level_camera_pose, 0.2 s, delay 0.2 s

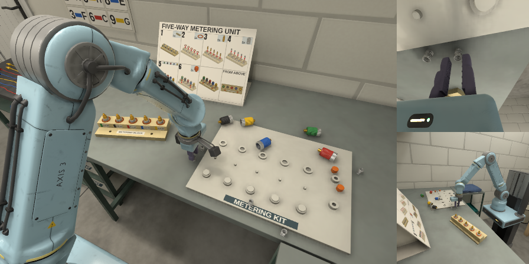R -51 565 461, 1 100 1, -42 1 -91, 20. Base. Camera 599, -4 70 71, 100 5 0
R487641365501600501458501409020 B500500500

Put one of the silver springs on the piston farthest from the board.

R487646366501600501457501410020
